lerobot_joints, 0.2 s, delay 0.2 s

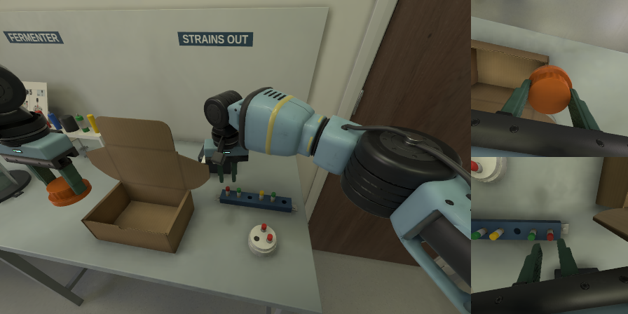R joints 126 -3 -93 51 95 -91 50, 609 24 916, 1 -1 -100, -8 100 -1, 25. L joints 147 62 -104 102 103 -97 28, 493 367 997, 0 1 -100, 18 98 1, 57. Torso joints 357. Base. Head 0 36. Camera 219 0 1274, 81 0 -59, 0 -100 0
{"right_j1.pos": 125.8, "right_j2.pos": -2.8, "right_j3.pos": -92.8, "right_j4.pos": 51.4, "right_j5.pos": 95.4, "right_j6.pos": -90.8, "right_j7.pos": 49.6, "right_grip.pos": 23, "left_j1.pos": 146.7, "left_j2.pos": 62.4, "left_j3.pos": -103.7, "left_j4.pos": 101.9, "left_j5.pos": 103.3, "left_j6.pos": -97.0, "left_j7.pos": 28.3, "left_grip.pos": 52, "t1.pos": 357.3, "forward.pos": 0.0, "left.pos": 0.0, "turn_left.pos": 0.0, "pan.pos": 0.1, "tilt.pos": 36.0}

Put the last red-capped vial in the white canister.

{"right_j1.pos": 124.7, "right_j2.pos": -2.7, "right_j3.pos": -93.1, "right_j4.pos": 51.7, "right_j5.pos": 94.6, "right_j6.pos": -89.8, "right_j7.pos": 49.9, "right_grip.pos": 23, "left_j1.pos": 146.7, "left_j2.pos": 62.4, "left_j3.pos": -103.7, "left_j4.pos": 101.8, "left_j5.pos": 103.3, "left_j6.pos": -97.0, "left_j7.pos": 28.2, "left_grip.pos": 40, "t1.pos": 357.3, "forward.pos": 0.0, "left.pos": 0.0, "turn_left.pos": 0.0, "pan.pos": 0.2, "tilt.pos": 36.0}
